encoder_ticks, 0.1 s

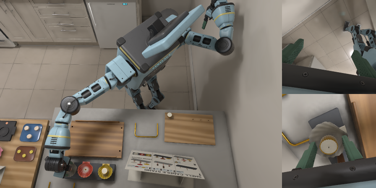R joints 87 102 -88 55 -78 79 98, 175 -829 126, 0 0 -100, -56 83 0, 57. L joints 118 4 49 130 53 110 34, 130 477 374, -1 0 -100, 0 -100 0, 110. Torso joints 481. Base. Camera 591 -582 1378, -34 30 -89, 69 73 -2
3038,3211,1048,2679,1166,2945,3161,57,3385,2099,2605,3531,2646,3301,2431,110,481,0,0,2048

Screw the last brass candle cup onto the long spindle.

3037,3213,1059,2680,1160,2953,3162,57,3385,2099,2605,3531,2646,3301,2431,110,481,0,0,2048
